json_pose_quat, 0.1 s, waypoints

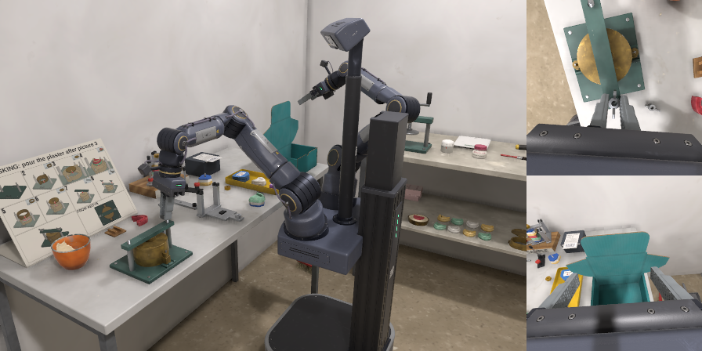R 274 -281 334, 82 0 -57, 0 -100 0, 110. L 328 558 123, 6 19 -98, 95 -30 0, 16. Base. Camera -522 1384 677, 49 -80 -35, -85 -52 -1
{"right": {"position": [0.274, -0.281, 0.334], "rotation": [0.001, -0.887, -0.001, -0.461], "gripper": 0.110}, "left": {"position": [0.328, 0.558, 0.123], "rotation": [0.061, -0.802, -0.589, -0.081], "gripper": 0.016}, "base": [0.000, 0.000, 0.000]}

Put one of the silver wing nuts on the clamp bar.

{"right": {"rotation": [-0.001, -0.888, 0.002, -0.461]}, "left": {"position": [0.328, 0.557, 0.118], "rotation": [0.057, -0.847, -0.520, -0.089], "gripper": 0.008}, "base": [0.000, 0.000, -0.001]}
